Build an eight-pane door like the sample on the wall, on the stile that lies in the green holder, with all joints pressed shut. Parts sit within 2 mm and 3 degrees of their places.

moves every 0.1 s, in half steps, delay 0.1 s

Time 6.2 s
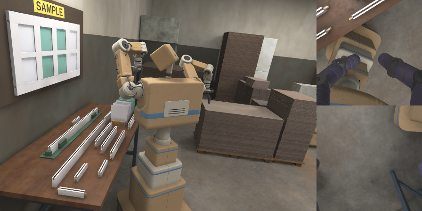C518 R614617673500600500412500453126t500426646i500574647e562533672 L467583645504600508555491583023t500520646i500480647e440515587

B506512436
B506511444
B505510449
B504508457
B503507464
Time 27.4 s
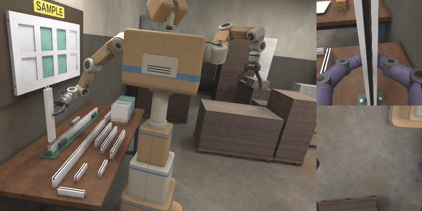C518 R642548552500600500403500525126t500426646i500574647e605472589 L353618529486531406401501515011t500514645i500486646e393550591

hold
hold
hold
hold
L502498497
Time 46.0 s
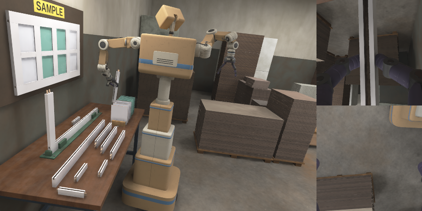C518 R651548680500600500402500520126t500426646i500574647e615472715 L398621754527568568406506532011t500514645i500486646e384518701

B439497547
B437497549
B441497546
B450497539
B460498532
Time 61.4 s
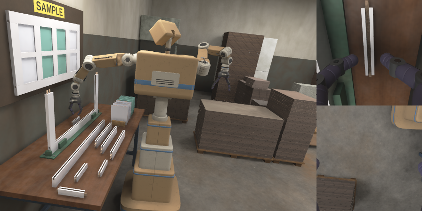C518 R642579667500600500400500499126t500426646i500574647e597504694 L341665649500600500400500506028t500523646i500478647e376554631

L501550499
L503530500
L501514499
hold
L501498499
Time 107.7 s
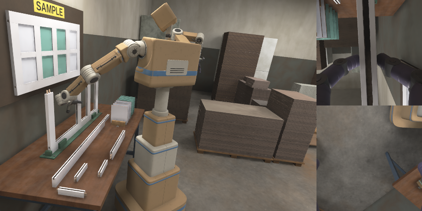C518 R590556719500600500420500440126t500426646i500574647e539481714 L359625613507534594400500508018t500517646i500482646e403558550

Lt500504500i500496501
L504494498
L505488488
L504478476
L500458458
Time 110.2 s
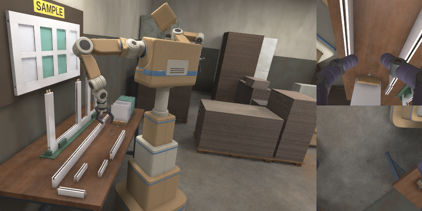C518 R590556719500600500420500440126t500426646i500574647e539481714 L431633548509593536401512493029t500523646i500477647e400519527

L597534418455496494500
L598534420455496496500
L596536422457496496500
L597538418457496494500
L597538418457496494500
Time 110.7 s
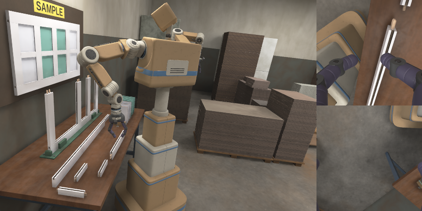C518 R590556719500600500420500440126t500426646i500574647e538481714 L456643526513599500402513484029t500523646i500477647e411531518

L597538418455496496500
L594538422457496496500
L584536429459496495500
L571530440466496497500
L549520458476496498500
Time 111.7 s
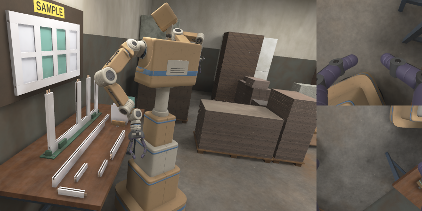C518 R590556719500600500420500440126t500426646i500574647e538481714 L488656498520587455404509475029t500523646i500477647e434552514

hold
L500502500
L498502500
hold
hold
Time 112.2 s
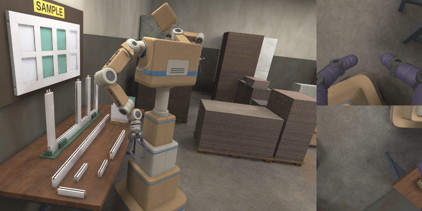C518 R590556719500600500420500440126t500426646i500574647e538481714 L487656498521587455404509475029t500523646i500477647e434552514

hold
B503498495
B512491482
B524482464
B533474450
B536471444
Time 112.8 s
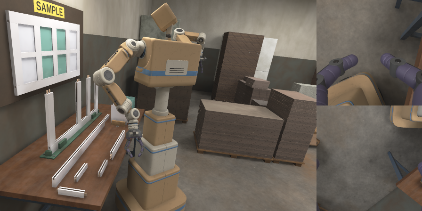C518 R596556719500600501417500444126t500426646i500574647e544481719 L481657505518587454403510480029t500523646i500477647e429552525

B535472445
L502500498 B528478457
B516488476
B509494486
B514493481
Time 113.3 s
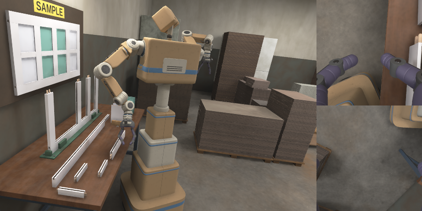C518 R614557728500600499409500458126t500426646i500574647e562481732 L467656533510586451401509495029t500523646i500477647e418553558

B525489468
B534484455
B539481448
B538482449
B532485456
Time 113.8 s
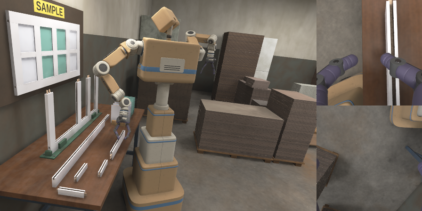C518 R624556729500600500405500469126t500426646i500574647e574481741 L454656554505587450401510508029t500523646i500477647e410552586

B522490470
hold
hold
hold
hold
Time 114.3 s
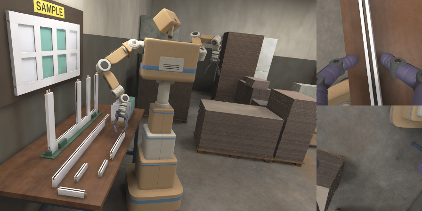C518 R633556729500600500402500478126t500426646i500574647e584481745 L447656571500587450402509517029t500523646i500477647e406553607

hold
hold
hold
hold
L501498497498500501500
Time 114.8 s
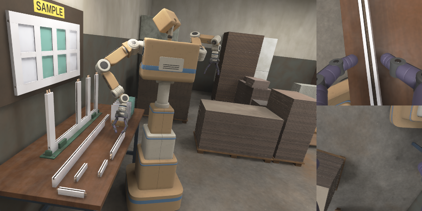C518 R633557729500600500402500478126t500426646i500574647e583481746 L447656571500587450402510517029t500523646i500477647e406553607

L502494499484498504500
L505490502471496509500
L505486504459494514500
L502482503451494516500
L501480502451496514500
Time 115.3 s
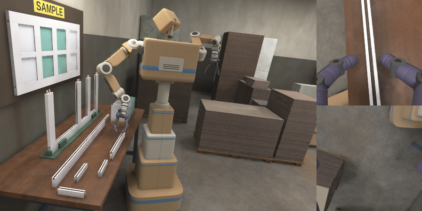C518 R633556729500600500402500478126t500426646i500574647e583481746 L448655571497577436401506513029t500523646i500477647e410557608

L503482501462498510500
L503486501473498508500
L508492502480498505500e523540542
L505492502481498504500e493540573
L495490498487500505500e482528563
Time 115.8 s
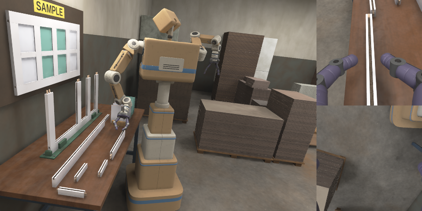C518 R633556729500600500402500478126t500426646i500574647e583481746 L449651571494555417400502508029t500523646i500477647e423571613

hold
hold
hold
hold
hold
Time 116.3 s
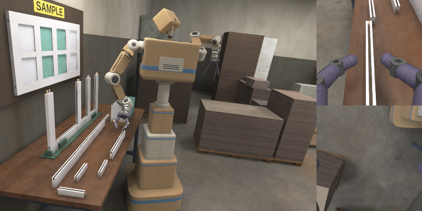C518 R633556729500600500402500478126t500426646i500574647e583481746 L448649571493550414400500508029t500523646i500477647e421574621

L500514500
L500534500
L502560499
L502582499
L502586499
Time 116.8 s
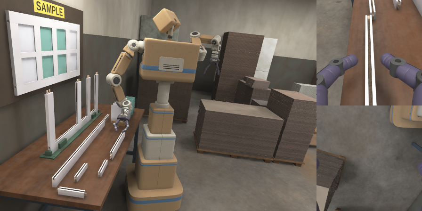C518 R633556729500600500402500478126t500426646i500574647e583481746 L448656571493550413400500508029t500523646i500477647e424577624

L500578500
L500556500
L498538501
L497518499
hold
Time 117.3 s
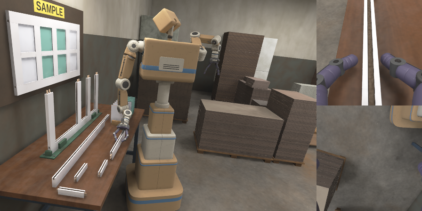C518 R633557729500600500402500478126t500426646i500574647e583481746 L449674571493549413400500508029t500523646i500477647e439585635

hold
Lt500495500i500505500
hold
L501500497t500495500i500505500
Lt500495500i500505500
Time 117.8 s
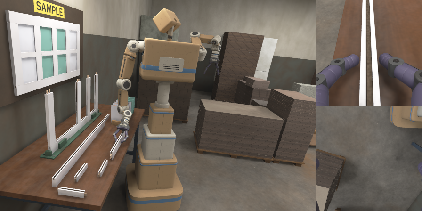C518 R633557729500600500402500478126t500426646i500574647e583481746 L448675571493550414400500508023t500520646i500480647e440585635

Lt500495500i500505500
Lt500501500i500505500
Lt500499499i500502499
Lt500486494i500519491
Lt500473487i500534480
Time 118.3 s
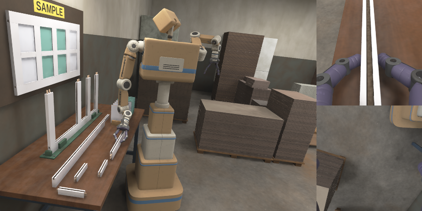C518 R633557729500600500402500478126t500426646i500574647e583481746 L448675571493550414400500508016t500518646i500485647e441586635

Lt500467481i500543470
hold
Li500543470
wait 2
L499486498
L499468498
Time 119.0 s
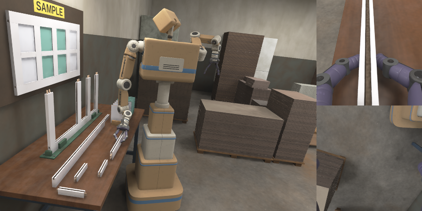C518 R633557729500600500402500478126t500426646i500574647e583481746 L448675571493550414400500508011t500513645i500486646e441586635

L501444497
L499424498
L497412499502500499500
L490412503504500500500
L470418519519500496500
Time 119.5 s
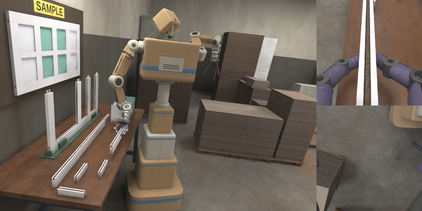C518 R633556729500600500402500478126t500426646i500574647e583481746 L448660571493551415400500508011t500513645i500486646e425578625

L446426539534500495500
L429428553545500495500
L425430558552500494500
L428434556551502492500
L440442552546502492500
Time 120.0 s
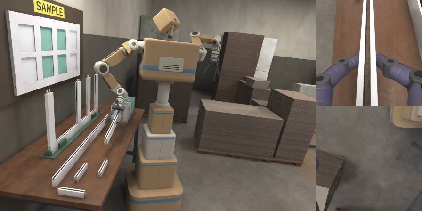C518 R633556729500600500402500478126t500426646i500574647e583481746 L435641582494576435400500509011t500513645i500486646e398552617

L452456545537500496500
L466470533528500496500
L478482519517502497500
hold
hold
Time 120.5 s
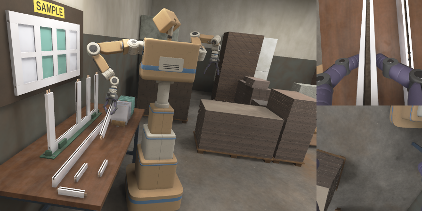C518 R633556729500600500402500478126t500426646i500574647e583481746 L424632593497591458401502510011t500513645i500486646e383526626

L501498497
hold
B498501500
B490503501
B479507503
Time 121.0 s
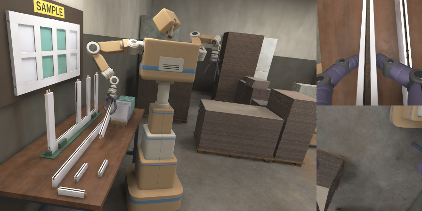C518 R633556729500600500402500478126t500426646i500574647e583481745 L423632593497591459401502511011t500513645i500486646e383526626

B468511505
B458514506
B449517506
B442520507
B438522508
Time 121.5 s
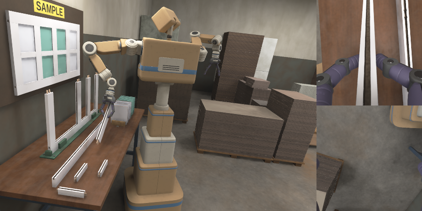C518 R630556712500600500403500477126t500426646i500574647e581481728 L423632572498591459400502509011t500513645i500486646e382526605

B435522509
B435522509
B434522509
B440520508
B445519507
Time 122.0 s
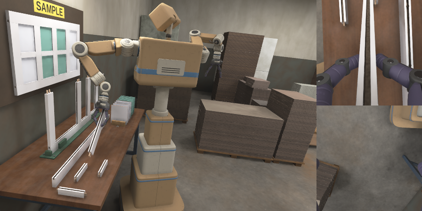C518 R624556681500600500404500473126t500426646i500574647e574481695 L422632535499591459400502506011t500513645i500486646e380526566

B453516506
B463513505
B473509504
B485505502
hold
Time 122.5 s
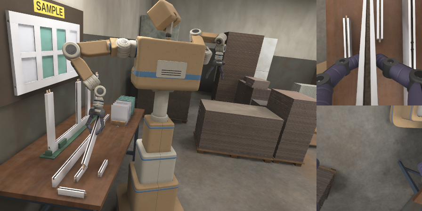C518 R622556659500600500404500471126t500426646i500574647e571481673 L422632509500591459400502504011t500513645i500486646e380526540

hold
hold
hold
hold
Lt500471483i500544469
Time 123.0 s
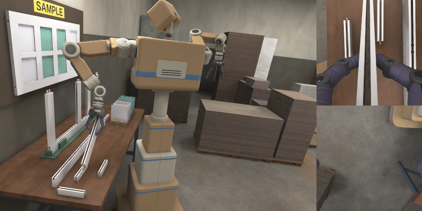C518 R621556659500600500404500471126t500426646i500574647e571481671 L422632508500591459400502504011t500513645i500486646e380526538

hold
hold
L494492510
L481488520502500499500
L461480538504500500500
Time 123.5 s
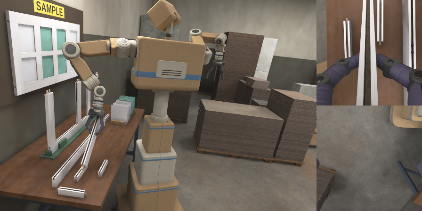C518 R622556658500600500404500471126t500426646i500574647e571481671 L421632509500591459400502504011t500513645i500486646e379525539

L443474558504500500500
L428468576504500500500
L417462586507500501500e484422574
L412458590511500499500
L416458588515500499500
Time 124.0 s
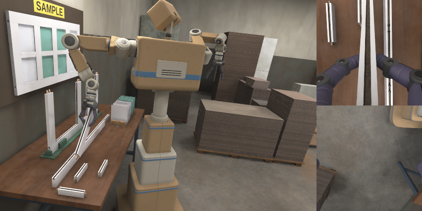C518 R621556658500600500404500471126t500426646i500574647e571481671 L405625525500593464400501504011t500513645i500486646e374512554

L418460589526502499500
L426460590537502498500
L437462583548502499500
L452466571557502499500
L463472557561502498500
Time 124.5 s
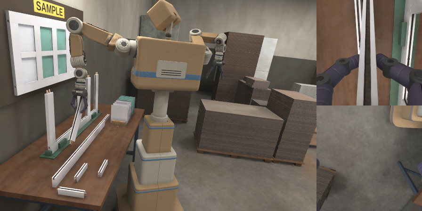C518 R621556659500600500404500471126t500426646i500574647e571481671 L385616549501599489400502505011t500513645i500486646e377491564

L469478548564502499500
L461480545564502499500
L445480544559502499500
L429482532539502499500
L419486521522502500500
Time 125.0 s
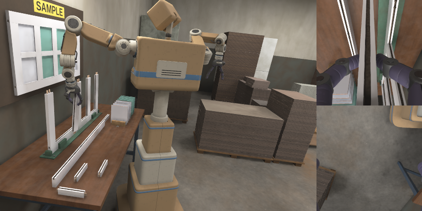C518 R621556658500600500404500471126t500426646i500574647e571481671 L374610564504591540400501507011t500513645i500486646e378493552

L426494511
L438500505
L465512501
L488518499
L502514499
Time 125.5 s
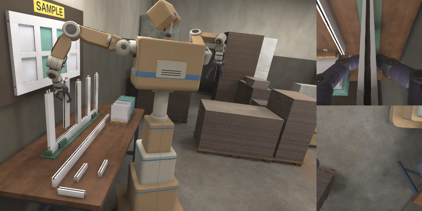C518 R621556658500600500404500471126t500426646i500574647e571481671 L357610568505587549400501508011t500513645i500486646e377500549

L504502498
hold
hold
hold
hold
L503494496503500501500
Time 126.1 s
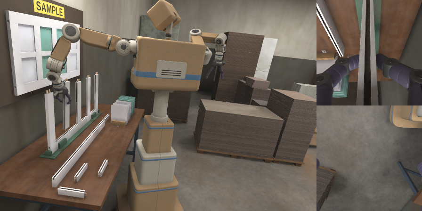C518 R621556658500600500404500471126t500426646i500574647e571481671 L356612568504587549400500508011t500513645i500486646e377502548

L505494496
hold
hold
hold
L500502500499500498500
L500508500500498496500
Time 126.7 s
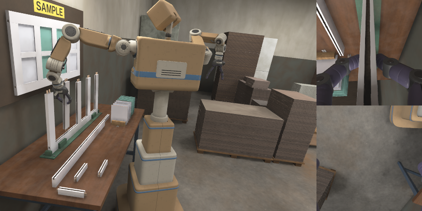C518 R621556658500600500404500471126t500426646i500574647e571481671 L357612567504587550400500508011t500513645i500486646e377502548

hold
hold
L502496499
hold
hold
